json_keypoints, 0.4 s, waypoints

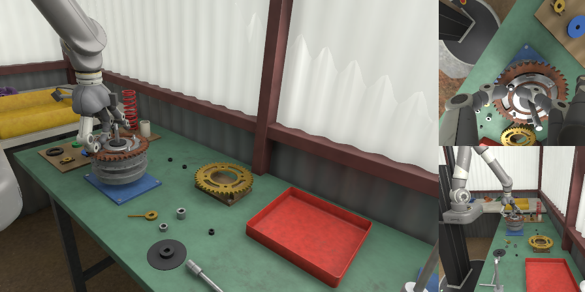R 379 164 882, 0 0 -100, 72 69 0, 14, tips 0 -20 158, 30 124 157, 0 17 160, -30 124 158. Base. Camera 140 -581 1243, 61 66 -44, 75 -66 5
{"arm": {"points": [378.9, 164.2, 1002.2, 366.7, 152.0, 882.2, 391.2, 175.3, 882.1], "thumb": [0.0, -19.8, 158.5], "index": [30.3, 124.1, 157.3], "middle": [0.0, 17.2, 160.4], "ring": [-30.3, 124.0, 157.7]}, "base": [0.0, 0.0, 0.000]}

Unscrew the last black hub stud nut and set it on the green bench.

{"arm": {"points": [379.6, 163.5, 1002.1, 365.9, 152.6, 882.1, 392.8, 173.6, 882.0], "thumb": [0.0, -20.5, 158.6], "index": [30.3, 124.2, 157.1], "middle": [0.0, 17.3, 160.3], "ring": [-30.3, 124.8, 157.0]}, "base": [-0.1, 0.0, 0.000]}
